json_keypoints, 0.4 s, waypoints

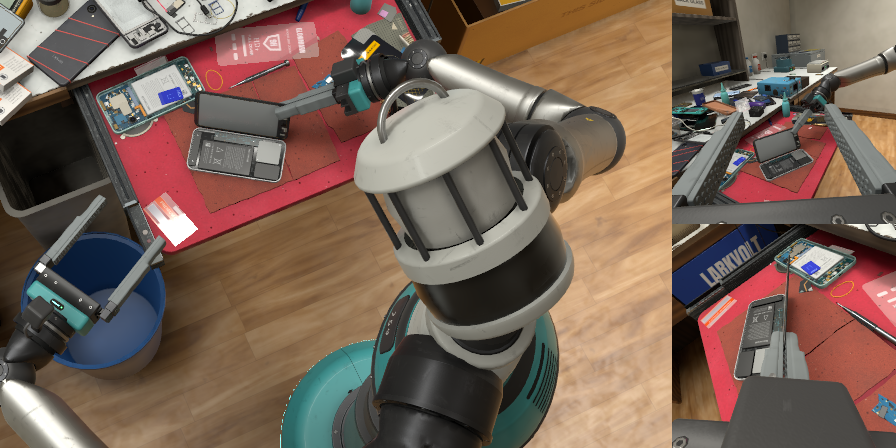R 331 -346 64, 78 40 -48, 19 -88 -43, 1. L 425 -34 261, -25 -97 2, -97 25 0, 80. Camera 125 295 1439, 5 -34 -94, -94 -34 7
{"right": {"points": [237.4, -394.2, 122.4, 328.5, -336.5, 68.8, 332.6, -355.3, 59.6]}, "left": {"points": [455.5, 82.1, 258.3, 376.8, -21.4, 260.9, 473.6, -46.6, 261.0]}}

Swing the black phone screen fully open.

{"right": {"points": [236.3, -392.4, 120.2, 325.6, -323.6, 72.6, 334.4, -366.3, 51.8]}, "left": {"points": [455.5, 81.9, 257.9, 376.8, -21.6, 260.5, 473.6, -46.8, 260.6]}}
